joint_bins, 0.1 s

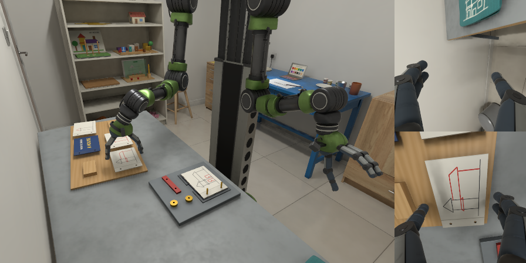R joints -20 5 91 -28 -67 -135, 537 -101 58, 0 0 -100, -94 35 0, 121, tips 0 -70 145, 12 68 147, -12 69 146. L joints 67 -4 119 0 -101 -1, 269 663 198, 33 74 -58, -24 -53 -81, 120, tips 0 69 146, 12 -68 147, -12 -68 147. Torso joints 689. Base. Camera 958 701 611, -66 -60 -46, -68 73 2

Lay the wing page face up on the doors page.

128 128 125 127 131 129 245 128 128 128 128 128 128 128 128 128 128 128 128 128 128 128 243 128 128 128 128 128 128 128 128 128 128 128 128 128
